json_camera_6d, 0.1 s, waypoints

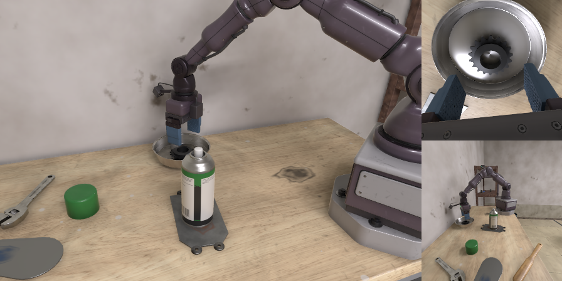R -70 -19 892, -3 89 46, 51 -38 77, 79. Camera 478, 3 -89 -46
{"arm": {"position": [-0.070, -0.019, 0.892], "rotation": [-0.859, -0.260, 0.441, 0.511, -0.384, 0.769], "gripper": 0.079}}

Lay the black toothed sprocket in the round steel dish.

{"arm": {"position": [-0.043, -0.054, 0.860], "rotation": [-0.859, -0.257, 0.442, 0.510, -0.385, 0.769], "gripper": 0.079}}
